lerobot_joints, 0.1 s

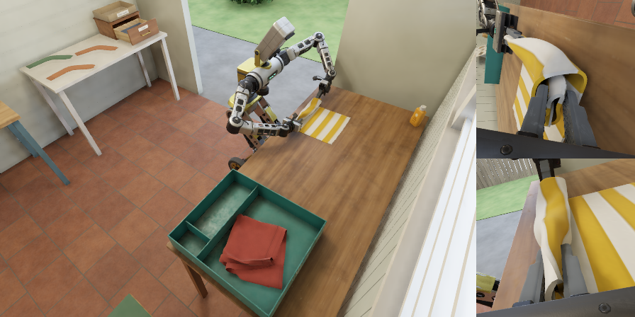R joints 75 67 -95 111 -18 43 -96, 384 -102 41, -1 97 -26, 100 1 0, 14. L joints 123 65 -146 114 -3 42 166, 380 145 47, 2 -91 -41, -6 41 -91, 19. Torso joints 236. Base. Camera 944 -1368 1180, -44 51 -74, 79 61 -5
{"right_j1.pos": 75.2, "right_j2.pos": 67.3, "right_j3.pos": -94.9, "right_j4.pos": 111.4, "right_j5.pos": -18.4, "right_j6.pos": 42.8, "right_j7.pos": -95.9, "right_grip.pos": 13, "left_j1.pos": 122.9, "left_j2.pos": 65.0, "left_j3.pos": -146.1, "left_j4.pos": 113.7, "left_j5.pos": -2.7, "left_j6.pos": 42.5, "left_j7.pos": 166.1, "left_grip.pos": 17, "t1.pos": 236.1, "forward.pos": 0.0, "left.pos": 0.0, "turn_left.pos": 0.0}

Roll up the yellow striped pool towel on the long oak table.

{"right_j1.pos": 75.2, "right_j2.pos": 67.3, "right_j3.pos": -94.9, "right_j4.pos": 111.4, "right_j5.pos": -18.4, "right_j6.pos": 42.9, "right_j7.pos": -95.8, "right_grip.pos": 6, "left_j1.pos": 122.7, "left_j2.pos": 67.2, "left_j3.pos": -145.5, "left_j4.pos": 113.2, "left_j5.pos": -5.3, "left_j6.pos": 44.2, "left_j7.pos": 166.1, "left_grip.pos": 17, "t1.pos": 236.1, "forward.pos": 0.1, "left.pos": 0.0, "turn_left.pos": 0.0}
